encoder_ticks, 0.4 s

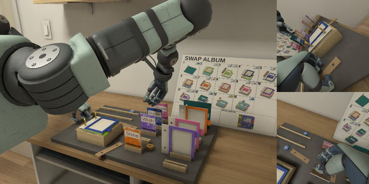R joints 119 39 48 93 40 -20 -7, 536 -162 147, -35 52 -78, 87 -12 -47, 13, tips 13 26 104, 17 53 105, 4 52 105, -11 52 102. L joints 112 29 28 103 0 -14 -95, 459 108 30, -1 0 -100, -17 98 0, 20, tips 14 -17 91, 14 -62 92, 5 -36 62, -8 -34 56. Torso joints 710. Base. Camera -209 -526 470, 83 45 -33, 47 -88 -3
3398,2489,2597,3107,2499,1817,1967,13,13,26,104,17,53,105,4,52,105,-11,52,102,3317,2378,2367,3220,2044,1884,968,20,14,-17,91,14,-62,92,5,-36,62,-8,-34,56,710,0,0,2048

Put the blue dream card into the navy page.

3401,2598,2562,3188,2377,1982,1828,13,13,26,104,17,53,106,4,51,105,-10,52,102,3317,2378,2367,3220,2044,1884,968,20,14,-17,91,13,-61,92,5,-36,62,-8,-34,55,710,0,0,2048
